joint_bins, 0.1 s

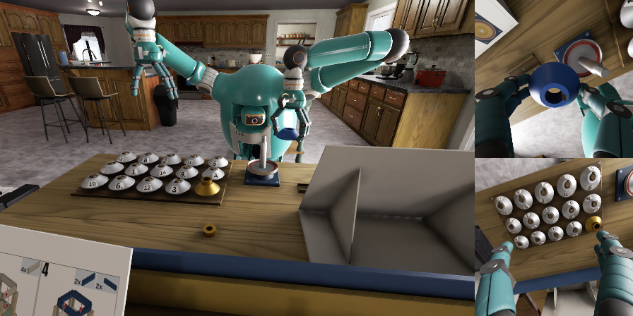R joints 151 72 -104 89 -56 98 134, 492 -231 308, 0 0 -100, 0 100 0, 126, tips 0 -75 146, 12 74 147, -12 74 147. L joints 143 83 -102 128 -64 81 -43, 380 200 178, 1 1 -100, -38 -93 -1, 72, tips 0 46 146, 12 -43 146, -12 -43 147. Torso joints 413. Base. Camera 1119 260 423, -86 -28 -42, -31 95 0

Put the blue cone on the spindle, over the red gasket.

128 128 128 128 128 128 128 255 128 128 128 128 128 128 128 128 128 127 125 132 128 129 128 117 116 128 128 128 128 128 128 128 128 128 128 128 128 128
